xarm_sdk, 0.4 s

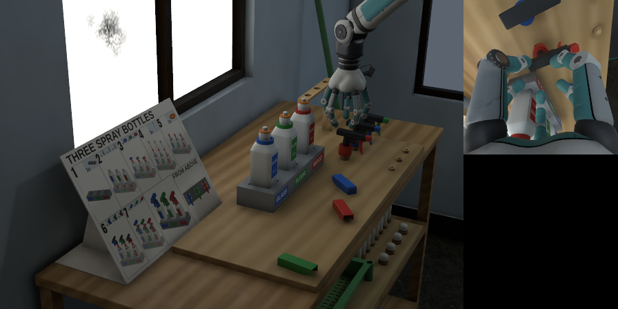R 592 -238 142, 0 1 -100, -26 97 1, 58, tips 0 -37 146, 35 -12 146, 22 29 147, -22 30 147, -35 -11 146. Base. Camera -51 1645 882, 43 -81 -40, -88 -47 1
arm.set_servo_cartesian([592.0, -237.8, 142.5, 179.6, 0.0, -165.2])
arm.set_gripper_position(310)
arm.move_thumb(0.0, -37.0, 146.4)
arm.move_index(34.9, -11.5, 146.4)
arm.move_middle(21.6, 29.5, 146.7)
arm.move_ring(-21.7, 29.8, 146.7)
arm.move_little(-34.9, -11.1, 146.5)
base.move(0.0, 0.0, 0.0)

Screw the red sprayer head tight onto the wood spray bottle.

arm.set_servo_cartesian([593.3, -250.2, 123.1, 180.0, 0.2, -161.2])
arm.move_index(35.0, -11.9, 146.6)
arm.move_middle(21.6, 29.4, 146.7)
arm.move_ring(-21.8, 30.2, 146.9)
arm.move_little(-35.2, -10.9, 146.5)
base.move(-0.1, -0.1, 0.0)
